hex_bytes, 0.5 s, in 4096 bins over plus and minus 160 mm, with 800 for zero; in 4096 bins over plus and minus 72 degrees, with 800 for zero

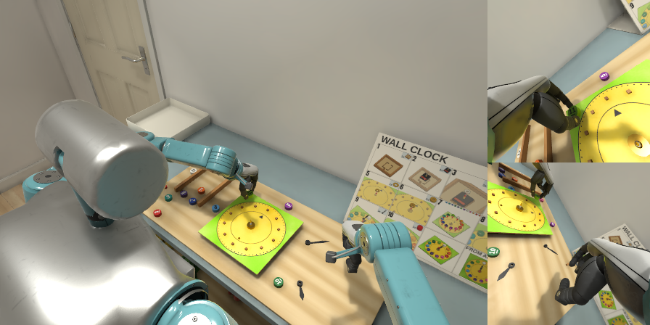R 218 652 447, 0 100 1, 9 -1 100, 18, tips 16 24 106, 17 70 108, 6 44 74. L -13 713 736, 0 100 0, -52 0 -85, 10, tips 15 -29 124, 16 -65 125, 7 -44 63. Base. Camera 801, -3 62 78, 100 4 0

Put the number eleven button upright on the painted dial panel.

7FF7FA801800800800D058008008008008008008008008009008348BC804802792FFF800800800800800800800800800800800800
